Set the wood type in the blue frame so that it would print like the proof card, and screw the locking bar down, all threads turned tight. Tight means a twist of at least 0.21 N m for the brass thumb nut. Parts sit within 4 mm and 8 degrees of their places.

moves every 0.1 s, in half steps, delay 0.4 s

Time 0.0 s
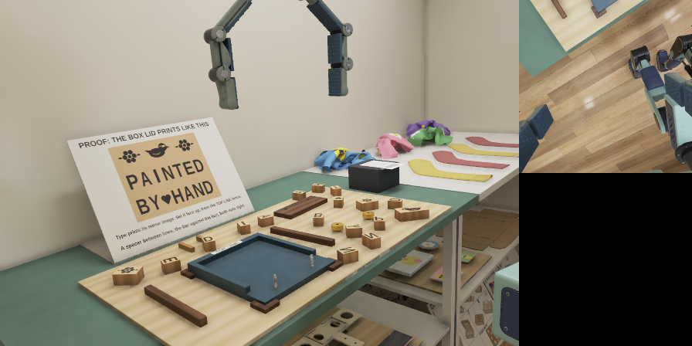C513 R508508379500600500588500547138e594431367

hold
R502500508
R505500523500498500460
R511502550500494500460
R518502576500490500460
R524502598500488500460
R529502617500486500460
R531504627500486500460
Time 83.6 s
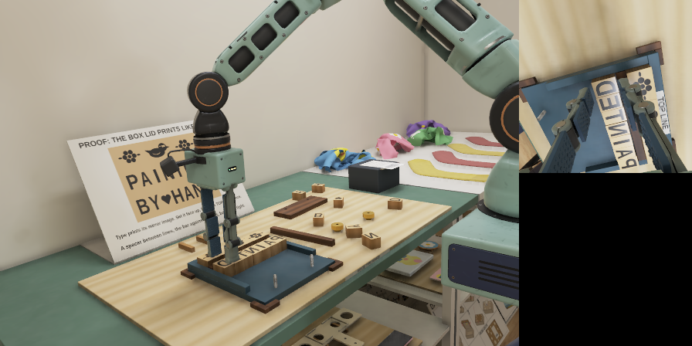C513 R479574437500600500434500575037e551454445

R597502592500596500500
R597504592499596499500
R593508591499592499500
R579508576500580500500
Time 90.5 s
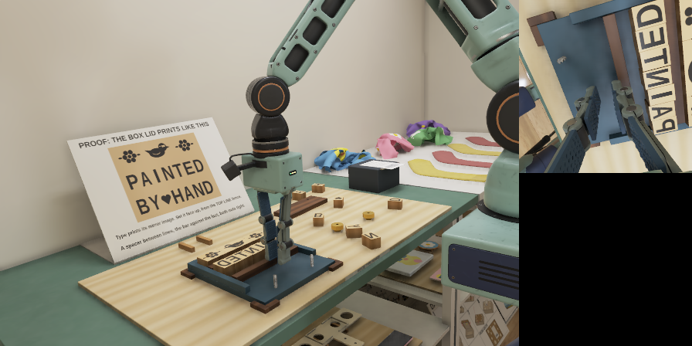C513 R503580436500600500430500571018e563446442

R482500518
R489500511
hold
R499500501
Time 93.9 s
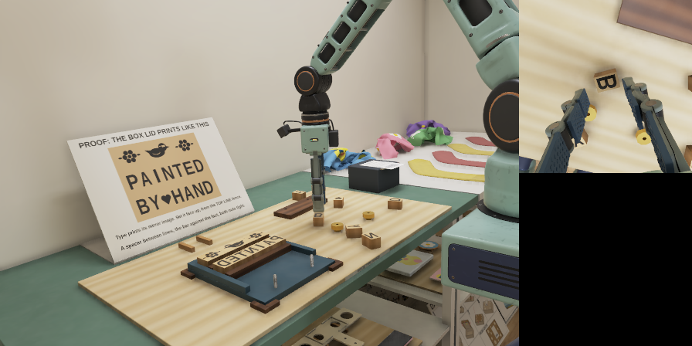C513 R531575500500600500523500597048e581448457

R500514500
R500504500
hold
hold
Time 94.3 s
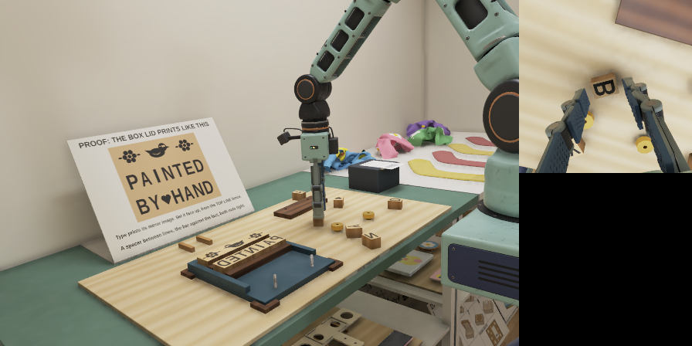C513 R531581501500600500523500597048e579451460

hold
R500496500500500500493
R500478500
R500460500
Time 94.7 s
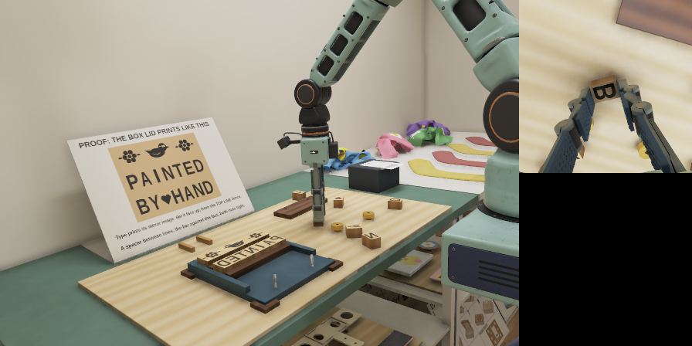C513 R531582501500600500523500597033e578451461

R497450492500510500504
R492452480500524500500
R486470463500542500500
R482486450500560500500
R476496436500578500500
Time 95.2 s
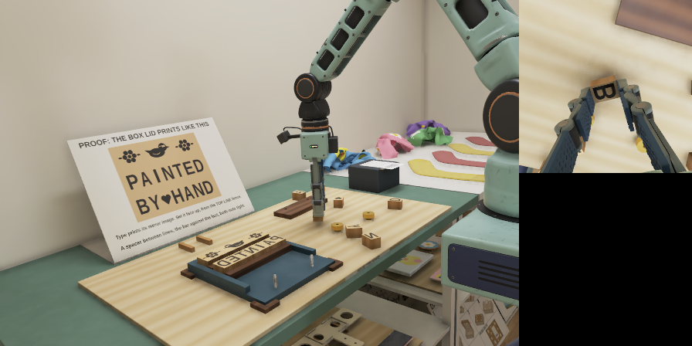C513 R531576501500600500524500597033e580447457

R470496428499588501500
R469496424499594501500
R472498424497596500500
R472500424497594500500
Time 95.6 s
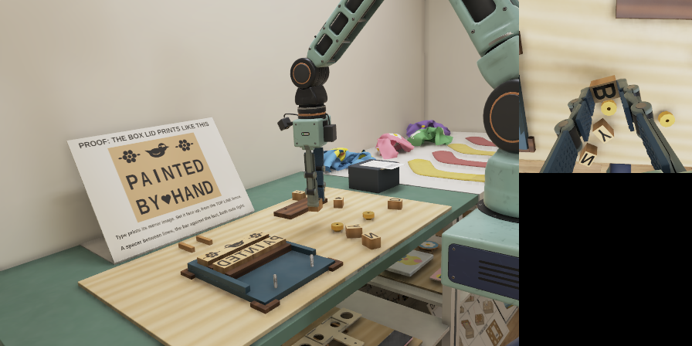C513 R527570492500600501557500582033e577443447

R470502425500594500500e485492462
R470502425500594500500
R472504426499592501500
R475504432499584501500
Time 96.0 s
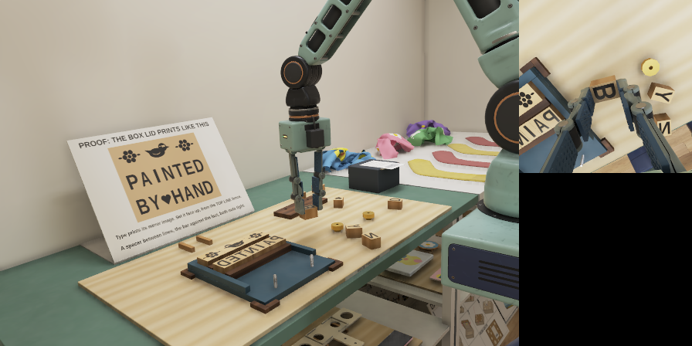C513 R521570475500600500597500525033e572440437

R479506442499572501500
R485506459499552501500
R490504476499532499500
R494502489499516499500
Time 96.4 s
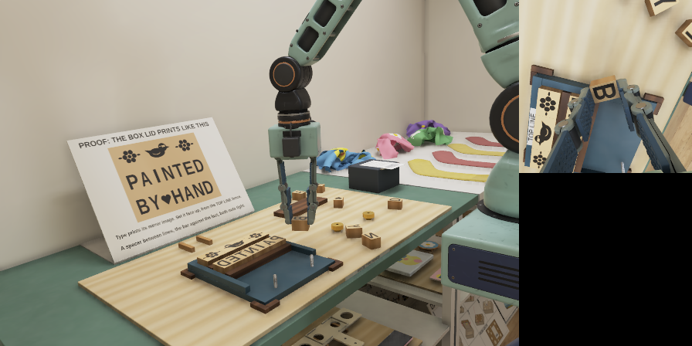C513 R514571459500600500590500457033e569439429

hold
hold
R499514499
R497528497501502501500
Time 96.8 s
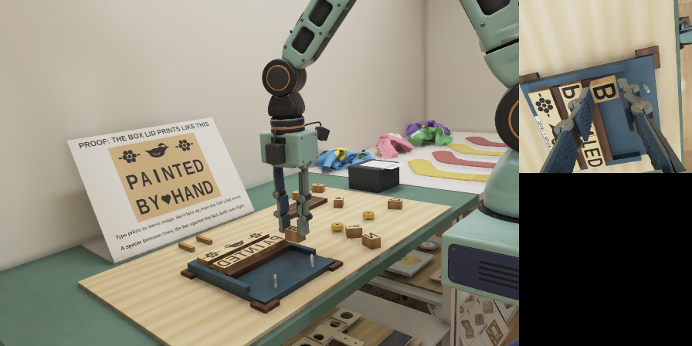C513 R511572451500600500571500429033e567439426

R497532500
R499526501
R500520503
R500512506
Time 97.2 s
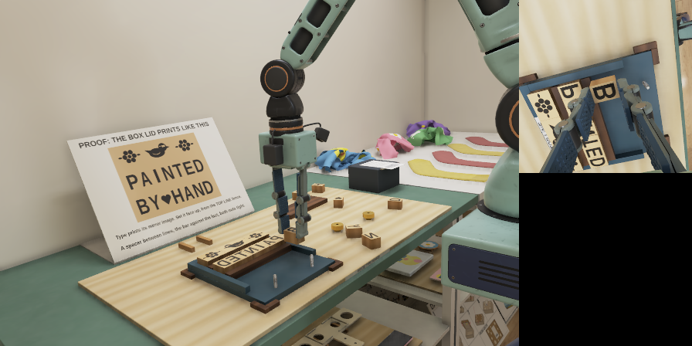C513 R511573451500600499570499429033e566439426

R501506504
hold
hold
R500500500500500500510
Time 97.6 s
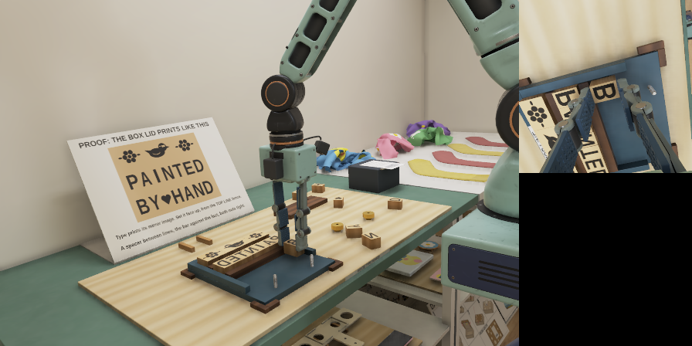C513 R511579451500600500569500428033e562441428

R500500500500500500504
hold
hold
hold
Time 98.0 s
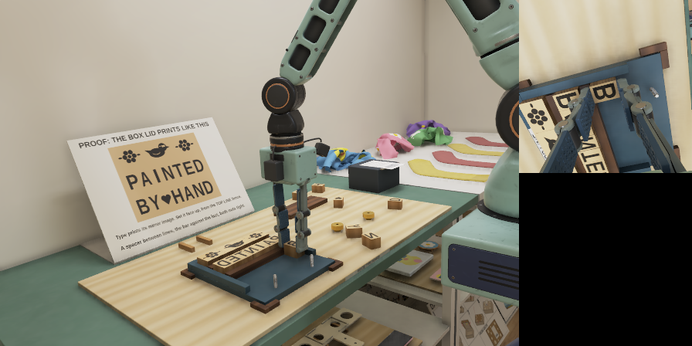C513 R511579452500600500569500428033e562442429

hold
R500490500
R500474500
R507468504500496500500
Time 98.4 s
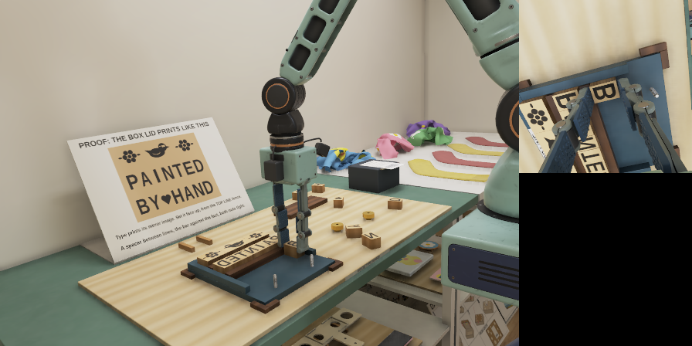C513 R511579452500600500569500428037e562442429

R518474513500490500500
R540484528499478499511
R562492545499464499500
R583498561500452500500
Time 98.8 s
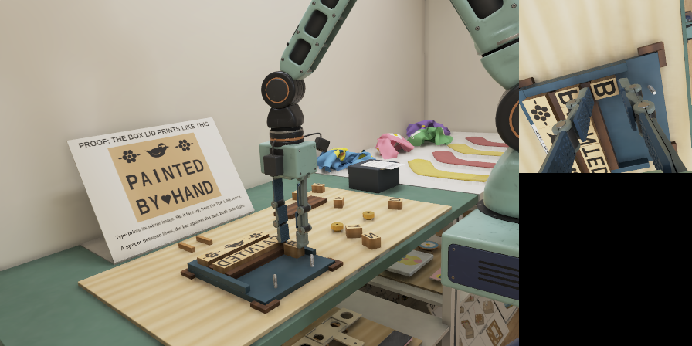C513 R511575452499600500570501429037e565440427

R599502571501442499500
R600506572501440499500
R589510564501446499500
R572510550501458499500
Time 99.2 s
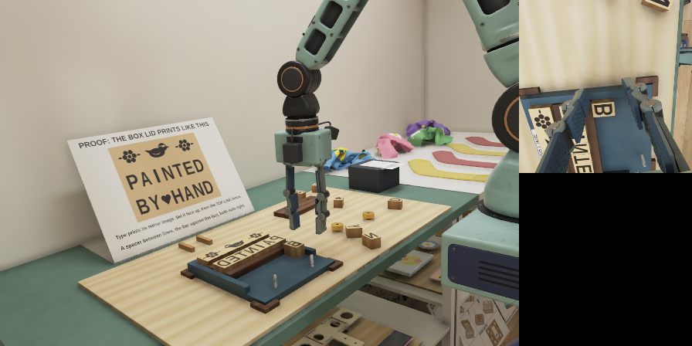C513 R521573459500600499583500444048e570438428

R548508534501472499500
R525506520501484499500
R511504509500492497500
hold
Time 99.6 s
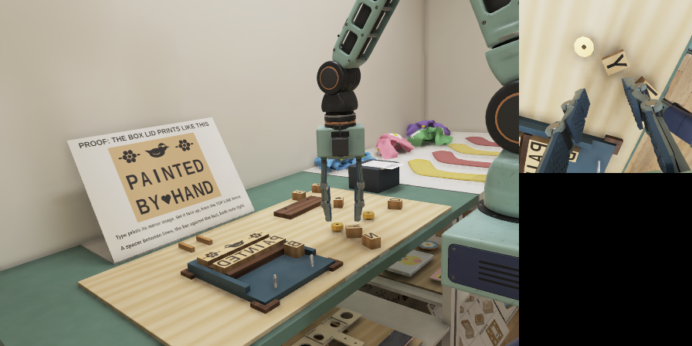C513 R543574475499600500599501485048e581437433

hold
R497516503
R497532506500502500500
R496534504
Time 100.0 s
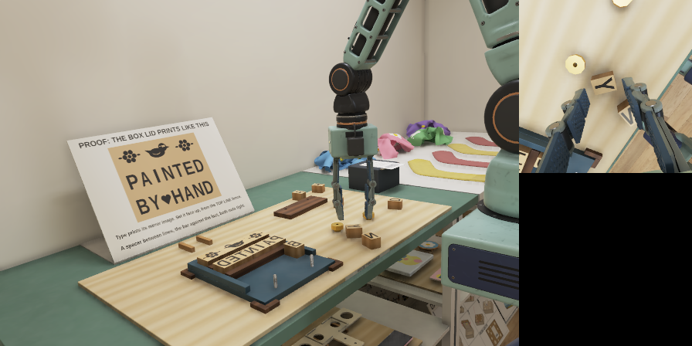C513 R547575477500600500600500493048e582437435

R499524501501500501480
R500512500
hold
hold
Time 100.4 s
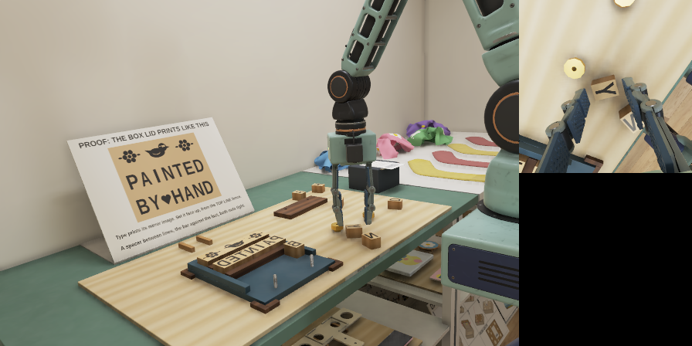C513 R546581478500600499600500492048e579439439

hold
hold
R500496500500500500493
R500478500
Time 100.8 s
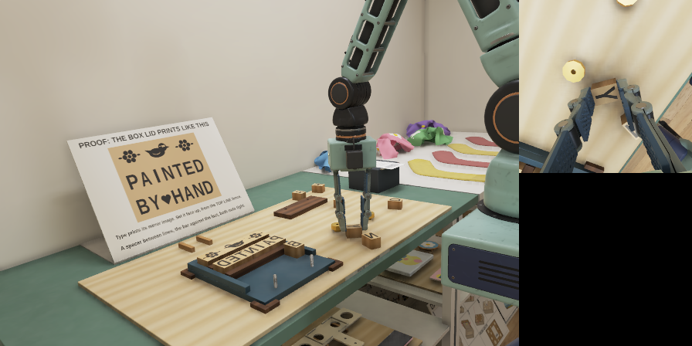C513 R546582478500600500600500493033e578440440

R499460499
R494452494499490499504
R487454490499476499500
R475468483500458500500
R465486473500442500500
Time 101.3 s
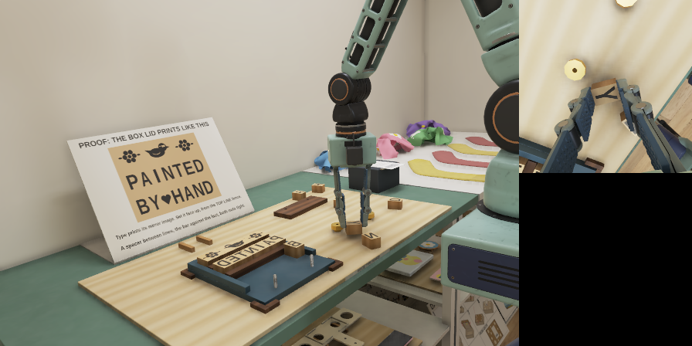C513 R546577478500600500600500493033e580438437

R456496465500426500500
R451498462500414500500
R448498459500410500500e494504508
R446498457499410501500
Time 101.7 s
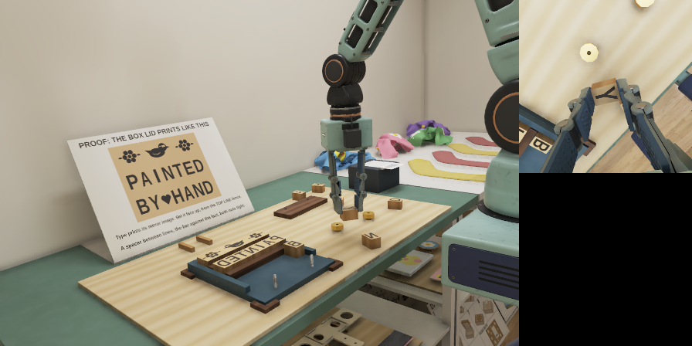C513 R542571475500600500599500517033e583436432

R448498459499412501500
R446500457500408500500
R446502457500408500500
R449502460499410501500
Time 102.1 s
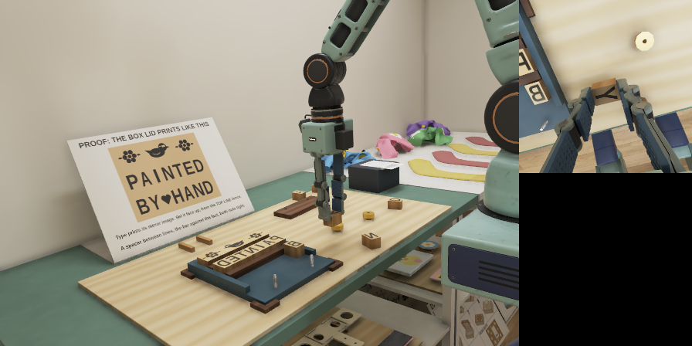C513 R532570466500600500569499572033e581436432

R448502459499410501500
R449502460500412500500
R455504463500420500500
R460506469500434503500
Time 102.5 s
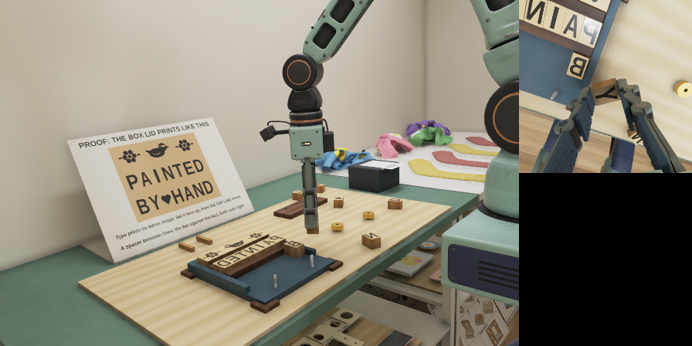C513 R519570456500600500498500600033e577438435

R472506477500452503500
R482504484500468500500
R490502493500484500500
hold
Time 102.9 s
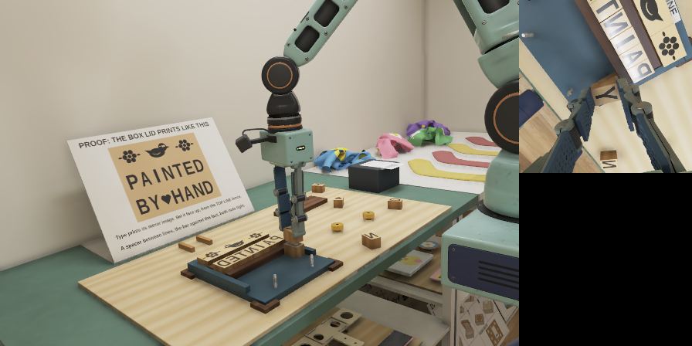C513 R510571450501600500447500585033e573441439

hold
hold
hold
R504516501
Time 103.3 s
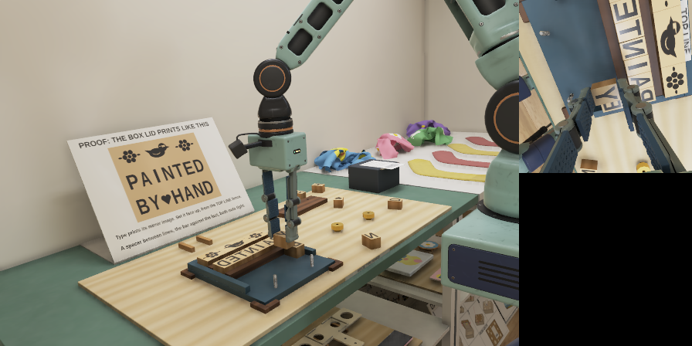C513 R506572447500600500430500572033e570442441

R506530503
R504532501
R503524503
R501518504
R500512506
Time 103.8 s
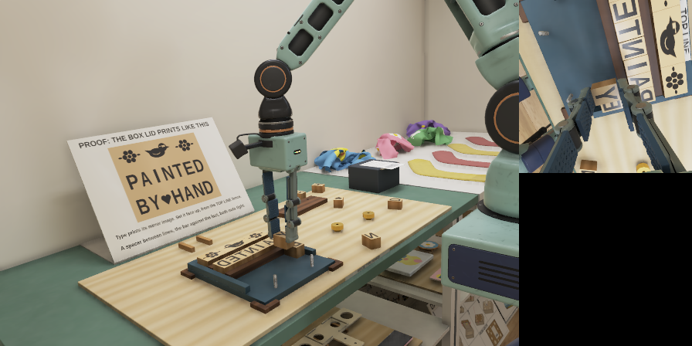C513 R507574447500600500431500572033e569443442

R500508503
hold
hold
R500500500
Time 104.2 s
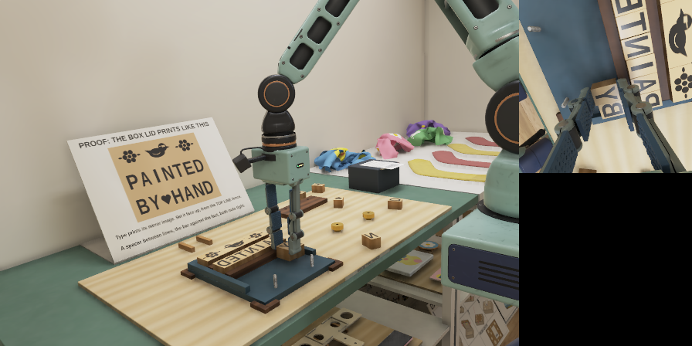C513 R507579448500600500431500572033e567445444

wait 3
R500500500500500500510
R500500500500500500504
hold
hold
